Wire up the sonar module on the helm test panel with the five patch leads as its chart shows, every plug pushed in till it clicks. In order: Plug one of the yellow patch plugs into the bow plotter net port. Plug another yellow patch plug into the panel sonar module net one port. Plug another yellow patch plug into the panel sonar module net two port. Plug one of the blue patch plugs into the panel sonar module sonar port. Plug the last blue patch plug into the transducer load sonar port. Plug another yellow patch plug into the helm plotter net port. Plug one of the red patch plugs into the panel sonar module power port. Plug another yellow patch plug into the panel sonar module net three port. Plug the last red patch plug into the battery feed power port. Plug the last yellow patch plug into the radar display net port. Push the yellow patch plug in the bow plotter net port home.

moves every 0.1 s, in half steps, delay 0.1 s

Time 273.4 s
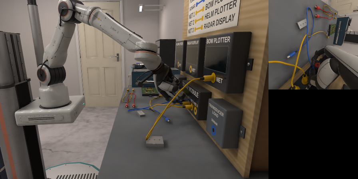C514 R557559441578560485490536593000t525551653i536579657m509564588r486562579l469559572e436460462

R516504499
R520502500t507519491i492484490
R523502501
R527500500t504517492
R524500499
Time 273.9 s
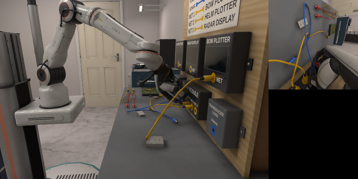C514 R558560441578561485489536593001t526551653i526582657m509564588r486562579l469559572e437461462

R522502499
hold
hold
hold
R493500497
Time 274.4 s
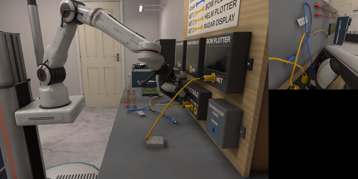C514 R559560441578561485489536593001t526551653i526581656m509564588r486562579l469559572e438462461

R467498497
R433492500502502500500t502517492i503482491
R415478504504502499500t502513494i503487493m500501499r500500499l500500499
R422450510506502501500t502509496i502490495
R441428519508504500500t501512495i502488494
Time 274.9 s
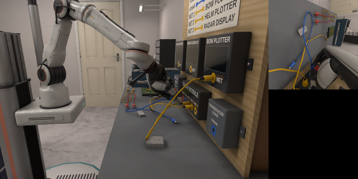C514 R547557441579560485491535593001t525550654i526581657m509564588r486562579l468559572e428455464

R458412523508504500500t501514494i502486493m500500501l501500501
R468406525508504500500t502516493i503485492
R477404525508504500500t502518491i503483490m500499501
R483404526508504500500t503520490i504481489
R492402528508504500500
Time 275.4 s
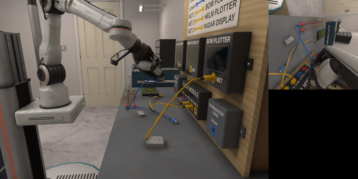C514 R534533447579560486495528596001t526550654i526581657m509564589r486562579l468560572e409448474

R500402531510504500500
R505398534510504498500
R505402534508502498500
R506400538508502498500
R509404541510504498500
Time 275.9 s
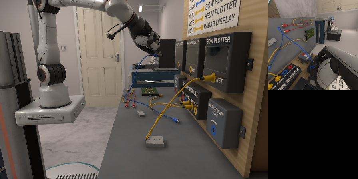C514 R532505456579560488499521598001t526550654i526581657m509564589r486562579l468560572e400446480

R511410553510504498500
R515418560508504498500
R521426569507504496500t502516492i503485492
R526434574509502496500
R530440582509502496500t502518491i503483491
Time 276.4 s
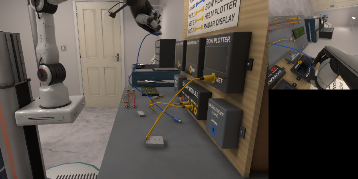C514 R534481471579560488504514599001t526550654i526581657m509564589r486562579l468560572e395445483

R528450586510504498500t503520490i504482490
R526464593509504496500
R521476598509504496500
R518486603509502496500i498481488
R515490601509502496500
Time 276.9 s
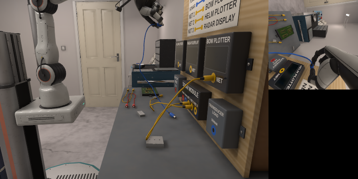C514 R539469496580560490508506599000t526551654i533580657m509564589r486562579l468560572e395445484

R511496580507502496500
R506500558505500497500i503481490
R506502527
R506504507
Rt503518490i503483491
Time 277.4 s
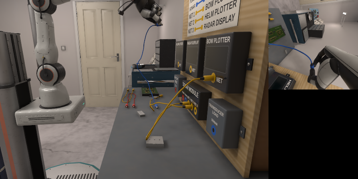C514 R541467515581559491511501599000t526551655i526581657m509564589r486562579l468560572e394445484

Rt502514493i502488494m500501499l500500499
Rt502509495i502492496r500501499
Rr500500499
R503502497i501492496l501500501
R505502497m500499501r500500501
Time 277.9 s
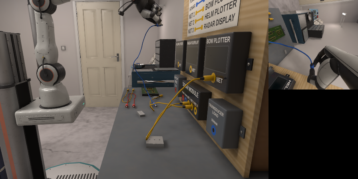C514 R541467515581558492510500600001t528550654i526581657m509565588r486562578l468560571e394445484

hold
hold
hold
hold
R500524498500502500500
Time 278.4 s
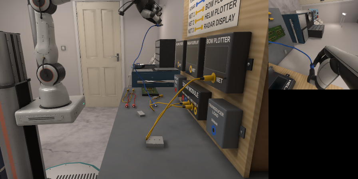C514 R541467515581558492510500600001t528550654i526581657m509564589r486562579l468560572e394445484

R495548497500506500500
R491576498500508500500t501511494
R487594497500510500500t501513493i502490495
R486606493500510500500t501515493i502488494
R486602491500510500500t501516492i503486493
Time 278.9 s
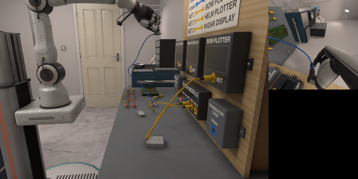C514 R539482514580558487516500599001t528550654i526581657m509564589r486562579l468560572e388445484

R485604487500510502500t501518490i503484492
R486602483500512502500t502520489i504482491
R487600468500512500500
R490594453500510500500i501481489
R491586439500510502500i494481488
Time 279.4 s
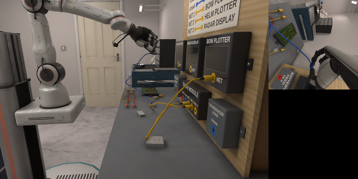C514 R535509509578558479526500597000t527551654i536580658m509564589r486562579l468560572e384445484

R494582432498510502500
R493578428498510500500t505520489i504483490
R494572424498510500500
R493570420498512502500
R493566420500512502500
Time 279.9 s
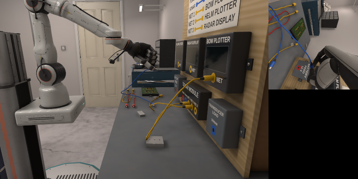C514 R532530490576558472535500594001t529550655i527581657m509564589r486562579l468560572e388445484

R492564416500512500500
R494558415498512500500t501518490i500484491
R494556411498512500500t501520489i501482490
R495550409498512500500
R493548408498512502500t501519490i503485492
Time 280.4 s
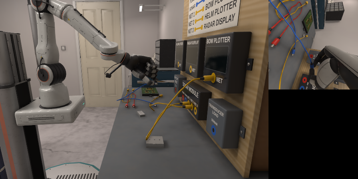C514 R530546466573558464544499590001t529550655i526580657m509564589r486562579l468560572e397445482

R493546408498512502500t501520489i503484491
R491546410500512500500t502518490i503486493
R491548410500512500500t501517490
R486548407498514500500t501518490
R483546410498512500500t501516491i502487494
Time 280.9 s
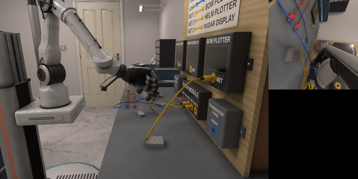C514 R527558441569559458553499585000t529550655i526580657m509564589r486562579l468560572e408447474

R482550416498512500500t501518490i502485492
R484558426498512500500t501517491i502486493
R492560455498510502500t497514494m500500499r499500499
R498554482498508502500t498516493i503484492
R502542498t499518491i504482490
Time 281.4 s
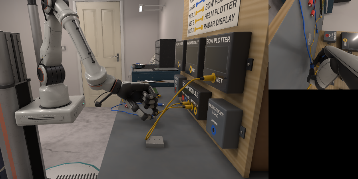C514 R523572420565559451561499579001t528550655i526580657m509564589r486562579l468560572e418452463

R502532502500502500500t501520490i504480489m500500501
R502518502i504481489
Rt501515493i503485492m500501500l501500499
Ri503486492l501500500
Rt502516492i504484491
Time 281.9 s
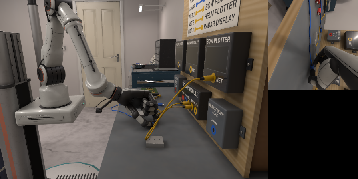C514 R523578419563559450563500578001t525550655i526580657m509564589r485562579l468559572e422454460

Rt502517492i503483491m500499500l500500501
Rt501511494i500489493m500498504r500499502l501499502
Rt501500498i498501497m500499508r501497509l502497508
Rt501492500i499511499m500499513r500498509l501498508
Rt500491500i498513500m500499507r500497511l501498509
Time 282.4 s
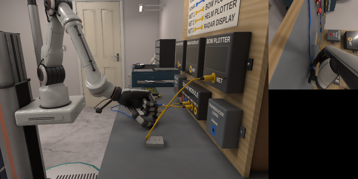C514 R523579419563559450563500578000t524550655i526580656m509563592r486560582l469558575e422454460

Rt500491501m500500503l501499506
Rt500497500i499503500m500500503
Rm500500506r500500502
Ri500499500r500500501
hold
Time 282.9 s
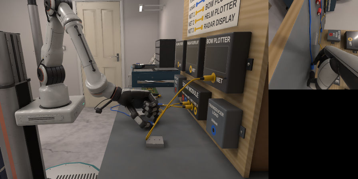C514 R523579419563559450562500578015t524541655i524593656m509562603r486557593l470556584e422454460

hold
R504498501
R502488502
R498454511
R495422524500498502500
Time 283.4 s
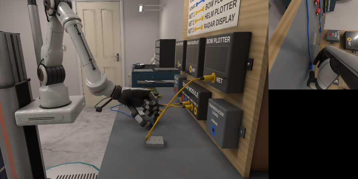C514 R523576419563559450562500578015t524541655i524592656m509562606r486557594l470556585e421453461

R503412542503494503500
R516424556505490505500
R527438570508486507500
R531454581508482509500
R533474589509480512500
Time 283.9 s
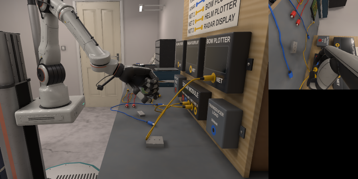C514 R525555435565563457555499583015t524541655i524592656m509562606r486557594l470556585e406447474

R534486593509480514500
R534496593510480516500
R534504593510478516500
R534516593510478518500
R534528591508480519500
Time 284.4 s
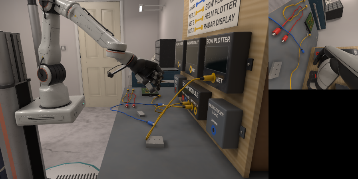C514 R532553462561575474539500592015t524541655i524592656m509562606r486557594l470556585e408447477

R530546584508482519500
R526560572508486517500
R519560549506490511500
R511546524505494505500
R504528509505496503500
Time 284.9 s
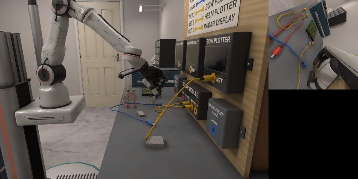C514 R537566481552584484527501596015t524541655i524592656m509562606r486557594l470556585e422451477

R503516503
hold
R504504499
hold
R504504501
hold
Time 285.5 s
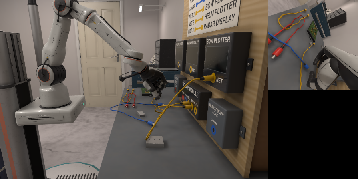C514 R537569482551585486526500597015t524541655i524592656m509562606r486557594l470556585e425452476

hold
hold
R503512503497500486500
R504522509492500473500
R502528512489500468500
R502526510489500468500
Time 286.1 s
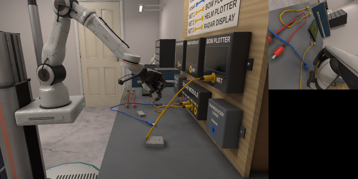C514 R538570483559579484526499597015t524541655i524592656m509562606r486557594l470556585e424452477

R502528508491500467500
R504528507491500469500
R505532503493500479500
R504532499
R504528499
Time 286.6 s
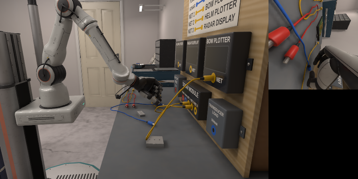C514 R539576485578559479527500596015t524541655i524592656m509562606r486557594l470556585e428453477

R502520500
hold
hold
hold
Rt501504500i501495500
hold
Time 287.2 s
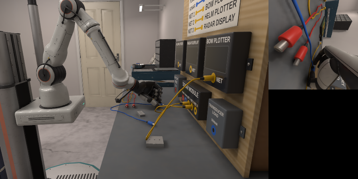C514 R540580485578558479526500596015t523541654i524592656m509562606r486557594l470556585e431455476

Ri501495500
Rt500503500i500495500
Ri500495500
Rt500503500i500495500
Rt501503500i501494500
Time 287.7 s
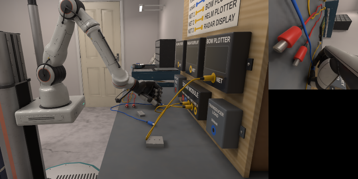C514 R540579485579558479526500596007t524546655i525586657m509562606r486557594l470556585e431455476

Rt501503500
Rt500504500i501494499
Rt500502499i500496498m500500499
Rt501509495i502489494m500500496r500501496l500500497
Rt502516492i503483490m500499495r500500496l501500496
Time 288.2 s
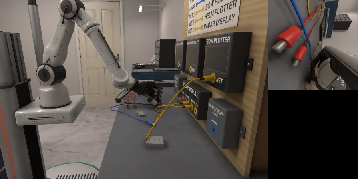C514 R540579485579558479526500596002t524549655i525582657m509562605r486557594l470556584e431455476

R502486498t503518491i504482489m500500495r500500496
R502446500t502518491i504481489m500500495r500500496l501501496
R504412499m500500496r500500496
R504406499t502516493i501482490m500500496r500501496l501501497
R505406495t502514494i502484492m500500496r500501496l500501497
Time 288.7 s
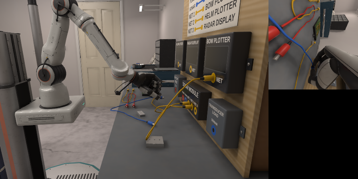C514 R539566485579558479526500597000t524550653i526581657m509562597r486557587l470557578e422451478

R506408491498500500500t503516493i503482490m500500496r500501496l500501497
R505412476496498499500t503518491i503481488m500500496r500501496l500501497
R504416460495496497500m500501496r500501497l500501497
R502426442491494498500i501481488r499501497
R500444431485492499500t504518492i493483490m500502498r499502498l500501498
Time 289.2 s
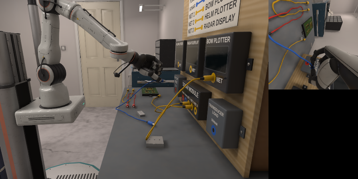C514 R539541479580556479524502597000t522551653i537578656m509563590r486559581l469559573e405446481

R499462416480490502500
R497480409477488505500t507518491r500502499
R498500404475488509500
R499520406474488512500i497482488
R507542419476490511500
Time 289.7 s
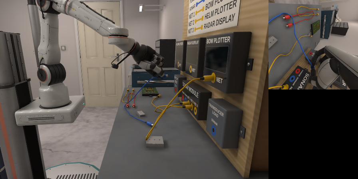C514 R538534456581554477512522597000t523551654i533580657m509564589r486561579l469559572e405446478

R521560434480494510500
R532560457486496509500
R538546478t505520490i503482489
R533526493496500501500
R520514500
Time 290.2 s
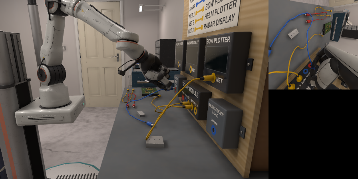C514 R545547443579556475505535593001t526549654i529580657m509564589r486561579l469559572e418450471

R510506500
Rt504518492i499483490
Rt504513494i498487492m500500499r499501499
R504504499t503509497i495491495m500500498r499501498l500501499
Rt504508497m500500499r500501499
